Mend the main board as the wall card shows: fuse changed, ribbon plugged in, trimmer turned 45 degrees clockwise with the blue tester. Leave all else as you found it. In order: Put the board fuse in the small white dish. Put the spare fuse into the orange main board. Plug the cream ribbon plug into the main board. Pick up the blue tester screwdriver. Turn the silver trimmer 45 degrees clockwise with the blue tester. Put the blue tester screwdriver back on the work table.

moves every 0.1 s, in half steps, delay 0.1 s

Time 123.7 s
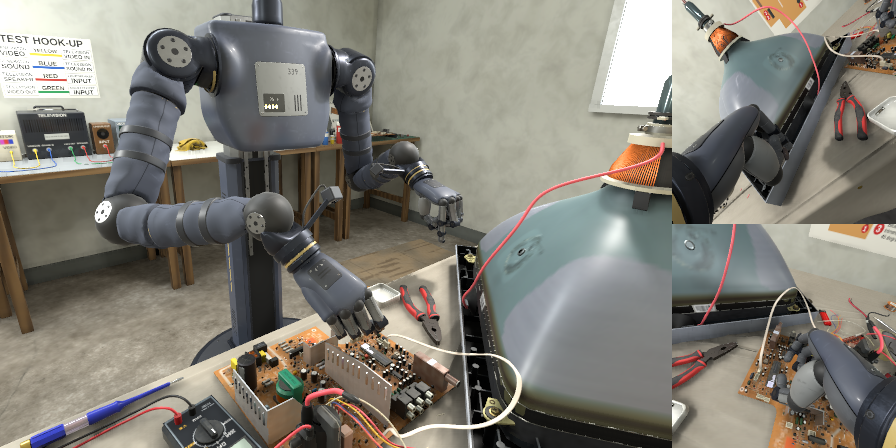C520 R512585375538590522559495419011t518529607i518565608m507543574r490540566l478539559e405558414 L561576445518595473453532582000t521456580i518453624m506456575r490460566l478461560e523567550

R444466520474504506500
R459476516481502505500
R473484512487502503500
R488492505493500501500
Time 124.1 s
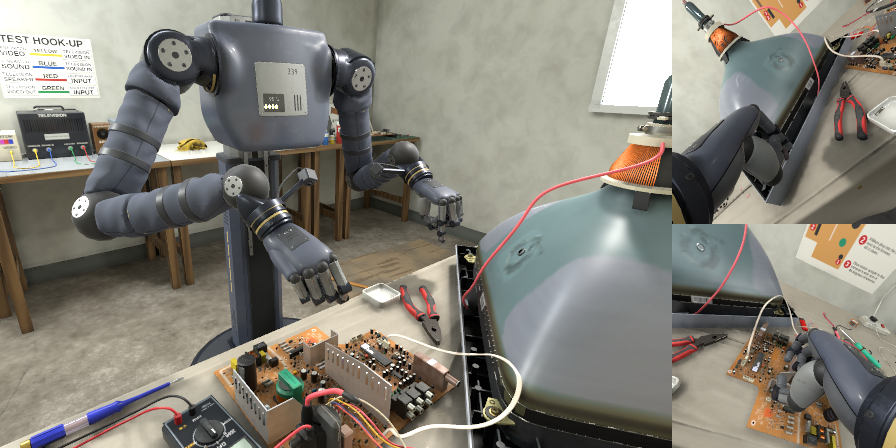C520 R500577379534594503557482420011t518529607i518565608m507543574r490540566l478539559e394558418 L561576445518595473453532582000t521456580i518453624m506456575r490460566l478461560e523567550

hold
R500500500
hold
hold
Rt500497504i499504506m499500504
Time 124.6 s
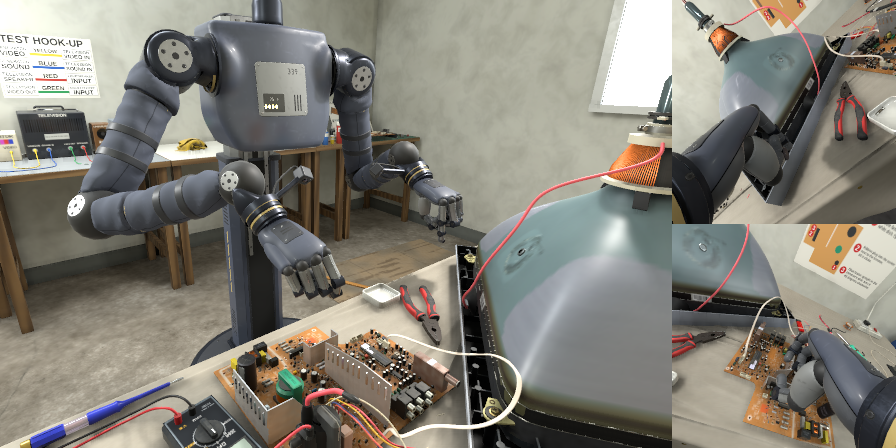C520 R498576379534594500557479421011t518529607i518565608m507543574r490540566l478539559e392558419 L561576445518595473453532582000t521456580i518453624m506456575r490460566l478461560e523567550

Rt500487514i500516516m498505523
Rt501472518i502531517m498528544
Rt499466513i504531510m500552545
Rt499473503i504521501m503553528
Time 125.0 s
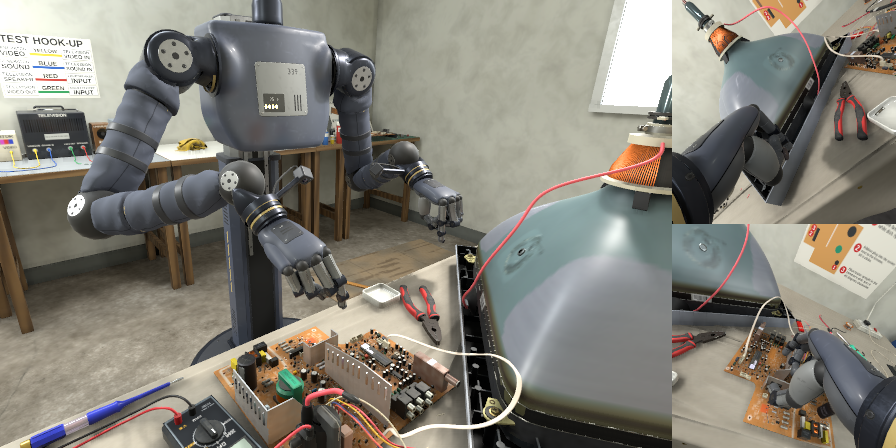C520 R498576379534594500557479421048t518510623i519590625m505555608r490540566l478539559e392558419 L561576445518595473453532582000t521456580i518453624m506456575r490460566l478461560e523567550

Rt497486499i504509499m501539508
Rt498493499i503505499m501519501
Rm500509500
hold
